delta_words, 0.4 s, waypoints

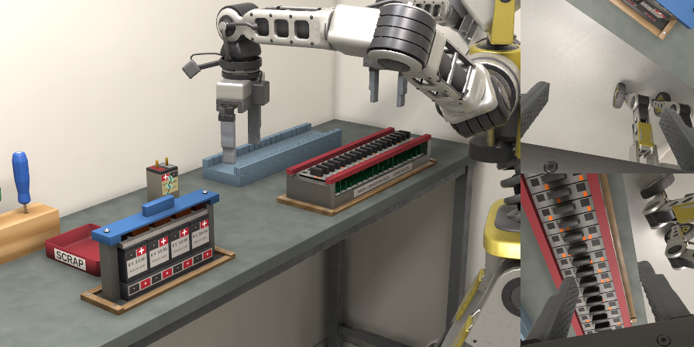R 290 476 1960, 0 100 0, 78 0 -63, 60. L -35 422 1409, 0 100 0, 33 0 94, 110. Base. Camera 687, 0 32 95, 100 1 0

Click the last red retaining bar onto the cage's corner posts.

done
